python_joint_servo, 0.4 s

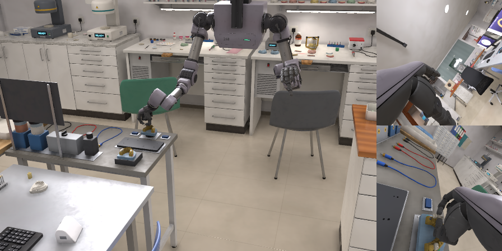R joints 25 7 59 -28 -99 112, 481 -442 62, 0 -1 -100, -46 -89 1, 0, tips 15 35 108, 22 56 109, 5 43 68, -12 41 60, -27 38 55. L joints 0 18 125 0 -35 0, 559 337 376, 80 19 -57, -60 25 -76, 96, tips 15 12 123, 26 -105 124, 5 -106 125, -16 -106 122, -40 -102 103. Torso joints 719. Base. Camera 2343 451 958, -87 -29 -40, -31 95 -3
right.servo_j([0.438, 0.125, 1.031, -0.492, -1.733, 1.961])
right.gripper.move(0.000)
right.move_thumb(0.015, 0.035, 0.108)
right.move_index(0.022, 0.056, 0.109)
right.move_middle(0.005, 0.043, 0.068)
right.move_ring(-0.012, 0.041, 0.060)
right.move_little(-0.027, 0.038, 0.055)
left.servo_j([0.000, 0.310, 2.183, -0.002, -0.612, -0.007])
left.gripper.move(0.096)
left.move_thumb(0.015, 0.012, 0.123)
left.move_index(0.026, -0.105, 0.124)
left.move_middle(0.005, -0.106, 0.125)
left.move_ring(-0.016, -0.106, 0.122)
left.move_little(-0.040, -0.102, 0.103)
torso.move(0.719)
base.move(0.000, 0.000, 0.000)

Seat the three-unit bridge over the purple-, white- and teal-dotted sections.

right.servo_j([0.459, 0.125, 0.980, -0.483, -1.725, 2.003])
right.move_thumb(0.016, 0.036, 0.107)
right.move_index(0.022, 0.054, 0.108)
right.move_ring(-0.011, 0.041, 0.060)
left.servo_j([0.000, 0.311, 2.183, 0.000, -0.613, -0.007])
